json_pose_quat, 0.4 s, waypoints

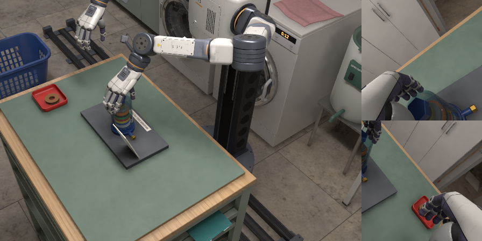R 549 -123 1115, 0 0 -100, 94 34 0, 66, tips 15 6 124, 21 87 125, 4 88 126, -12 88 122, -28 90 109. L 607 155 1060, 0 0 -100, -100 -7 0, 80, tips 15 1 125, 21 -94 126, 4 -94 125, -13 -95 122, -28 -96 107. Base. Camera 1100 1122 2024, -44 -57 -70, -81 59 3
{"right": {"position": [0.549, -0.123, 1.115], "rotation": [0.001, -0.573, -0.820, -0.002], "gripper": 0.066, "thumb": [0.015, 0.006, 0.124], "index": [0.021, 0.087, 0.125], "middle": [0.004, 0.088, 0.126], "ring": [-0.012, 0.088, 0.122], "little": [-0.028, 0.090, 0.109]}, "left": {"position": [0.607, 0.155, 1.060], "rotation": [0.002, 0.730, -0.683, -0.001], "gripper": 0.080, "thumb": [0.015, 0.001, 0.125], "index": [0.021, -0.094, 0.126], "middle": [0.004, -0.094, 0.125], "ring": [-0.013, -0.095, 0.122], "little": [-0.028, -0.096, 0.107]}, "base": [0.000, 0.000, 0.000]}

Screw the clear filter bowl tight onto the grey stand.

{"right": {"position": [0.549, -0.124, 1.115], "index": [0.021, 0.088, 0.125], "middle": [0.004, 0.088, 0.125], "ring": [-0.012, 0.087, 0.122], "little": [-0.027, 0.089, 0.109]}, "left": {"position": [0.609, 0.155, 1.060], "rotation": [0.001, 0.959, -0.284, -0.001], "thumb": [0.016, 0.002, 0.125], "little": [-0.028, -0.096, 0.106]}}
